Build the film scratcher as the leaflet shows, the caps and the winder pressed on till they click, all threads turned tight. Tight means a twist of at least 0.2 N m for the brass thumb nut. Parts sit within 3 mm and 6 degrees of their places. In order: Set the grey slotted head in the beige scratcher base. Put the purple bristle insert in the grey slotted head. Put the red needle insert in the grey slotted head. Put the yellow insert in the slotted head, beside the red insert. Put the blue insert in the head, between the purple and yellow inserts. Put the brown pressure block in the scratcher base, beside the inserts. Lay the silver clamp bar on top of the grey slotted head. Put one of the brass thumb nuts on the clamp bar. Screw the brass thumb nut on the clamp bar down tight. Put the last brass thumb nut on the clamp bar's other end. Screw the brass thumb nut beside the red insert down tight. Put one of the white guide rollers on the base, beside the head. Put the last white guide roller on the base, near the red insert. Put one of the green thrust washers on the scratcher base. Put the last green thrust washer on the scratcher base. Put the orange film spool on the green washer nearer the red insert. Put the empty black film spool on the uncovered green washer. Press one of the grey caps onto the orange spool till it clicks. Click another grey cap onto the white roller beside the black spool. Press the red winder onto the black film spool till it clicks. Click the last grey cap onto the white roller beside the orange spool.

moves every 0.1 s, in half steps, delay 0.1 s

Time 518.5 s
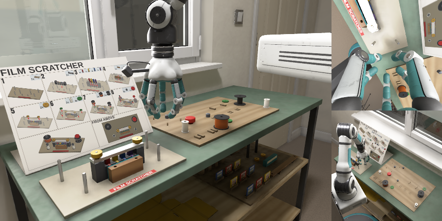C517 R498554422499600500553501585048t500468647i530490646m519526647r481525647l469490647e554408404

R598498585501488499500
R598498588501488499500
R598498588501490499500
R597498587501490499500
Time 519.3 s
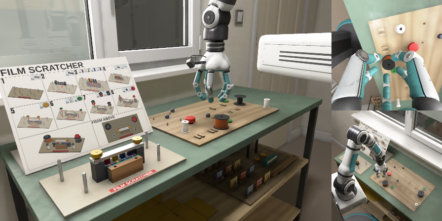C517 R540554459499600499539501592048t500468647i530490646m519526647r481526647l469490647e574402423

R597498587501488499500
R597498587501490499500
R598498588501490499500
R597498589501490499500
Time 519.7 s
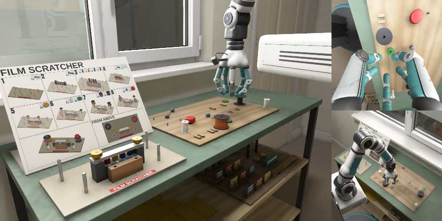C517 R561554478499600499531501595048t500468647i530490646m519526647r481526647l469490647e584403432

R598498588501490499500
R598500588501490499500
R598498588501490499500
R597502589503488497500
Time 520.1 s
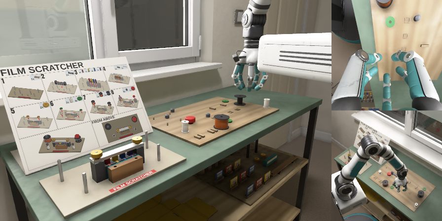C517 R582554497499600499524501597048t500468647i530490646m519526647r481526647l469490647e594406441

R597508589503488497500
R592522583501490499500
R582538576501492499500
R566550561501494499500
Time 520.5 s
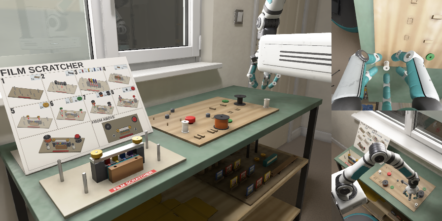C517 R602557516500600499516501599048t500468647i530490646m519526647r481526647l469490647e604413451

R548556543501496499500
R528548525503496500500
R512532511
R503516503
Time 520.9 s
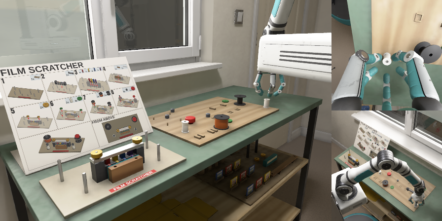C517 R611568524500600500512500599048t500468647i530490646m519526647r481526647l469490647e610424461

R500506500
hold
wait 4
R500498497
hold
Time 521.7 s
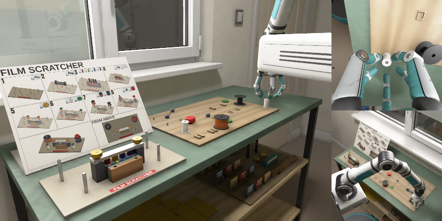C517 R611570524500600500512500599048t500468647i530490646m519526647r481526647l469490647e610426463

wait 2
R500506497t500504500i497501500m497497500r503497500l504501500
R500514497t500505500i496501500m496495500r504495500l505502500
R499520499t500505500i496501500l505502500
R499524499t500505500i496501500m497495500r504495500l505502500
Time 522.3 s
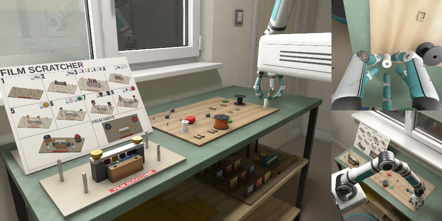C517 R611572524500600500512500599042t500471647i528491646m517524647r483523647l472491647e610427463

R500520497t500505500i496501500m497495500r504495500l505502500
R501512499t500505500i496501500m497495500r504495500l505502500
R501504499500500500500t500505500i495501500m496495499r504495499l506502500
Rt500505500i495502500m496495499r504495499l506501500
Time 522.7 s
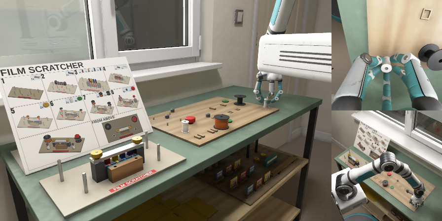C517 R611576524500600500512500599029t500477647i524492647m514518647r487518647l478493647e610430465

Rt500505500i495502500m496495500r503495500l506501500
Rt500505500i495502500m497496500r503496500l506502500
Rt500500499i495502500m500499500r500500499l506502500
Rt500500499i495502500m500500499r500500499l501501499
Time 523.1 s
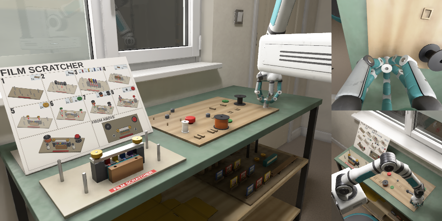C517 R611576524500600500512500599019t500482647i518494647m510514647r490514648l483494648e610430465

Rt500506497i495502497m495494496r505493496l507502496
Rt500511496i490503494m491489493r508488494l512504493
Rt500511495i488503492m490487492r510486492l515505491
Rt500509496i490502494m493490494r507489494l512504493
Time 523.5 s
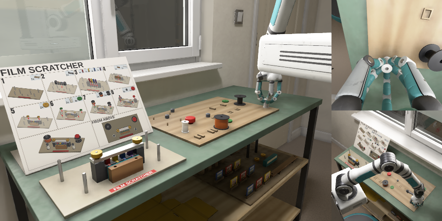C517 R611576524500600500512500599017t500483647i517495647m509513647r491513647l485495647e610430465

Rm493490494
hold
R501496499
R501494499
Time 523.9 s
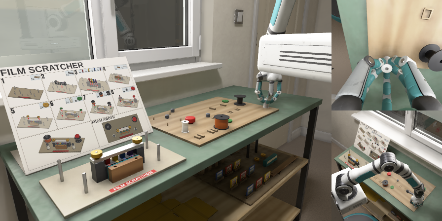C517 R611576524500600500512500599016t500483647i517495646m510513647r491513647l485495647e610430465

R500486497
R500480497
R500476497
R501476499
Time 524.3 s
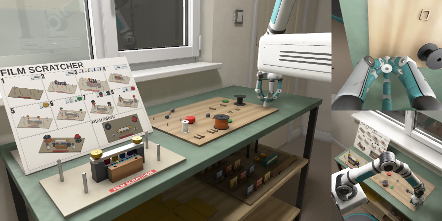C517 R611574524500600500512500599016t500483647i517495646m510513647r491513647l485495647e610428464

R501484499
hold
R500498500
hold
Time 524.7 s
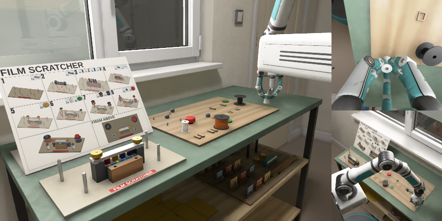C517 R611571524500600500512500599016t500483647i517495646m510513647r491513647l485495647e610426463

R501496499
R501486499
R500470497l511505493
R497444495
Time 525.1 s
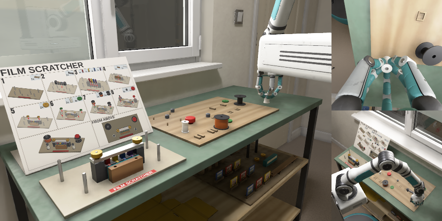C517 R611570524500600500512500599016t500483647i517495646m510513647r491513647l485495647e610426462

R492424491
R479418479500498500500
R462426461499494499500i489503494m492490494r507489493l512505493
R446448444499492499500t500510495i488503494m491490493r508488492l513505493
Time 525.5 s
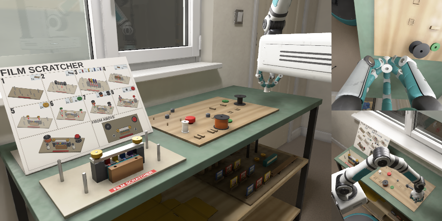C517 R609555522500600501512500599016t500483647i517495646m510513647r491513647l485495647e608416454

R431472430499492501500t500511494i487503493m490488492r508487491l514506492
R420490418499490501500i486503492r509486491l515506491
R413496411500488500500t500512494i485504492m490487491
R410498409500488500500
